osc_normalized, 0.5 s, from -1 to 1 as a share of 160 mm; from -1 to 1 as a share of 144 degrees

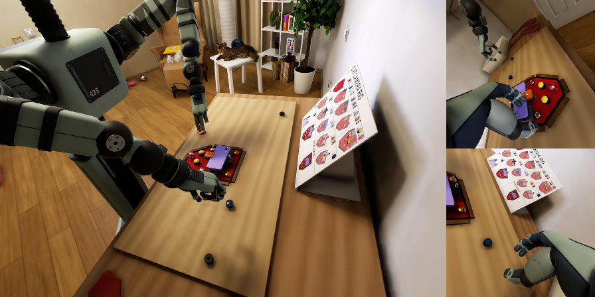R 552 -195 141, 0 0 -100, 91 41 0, 33, tips 12 16 105, 20 62 105, 6 63 106, -8 34 55. L 392 118 129, 1 1 -100, -48 88 0, 38, tips 12 -14 104, 20 -65 105, 6 -65 106, -8 -34 56. Base. Camera 743 -467 590, -31 68 -66, 94 32 -11

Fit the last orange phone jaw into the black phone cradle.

[0.137, -0.540, -0.394, 0.003, 0.001, 0.034, 0.17, 0.000, 0.000, 0.000, 0.000, 0.000, 0.000, 0.000, 0.000, 0.000, 0.000, 0.000, 0.000, -0.299, 0.499, -0.327, -0.003, 0.005, 0.164, 0.03, 0.000, 0.000, 0.000, 0.000, 0.000, 0.000, 0.000, 0.000, 0.000, 0.000, 0.000, 0.000, 0.000, 0.000, 0.000]
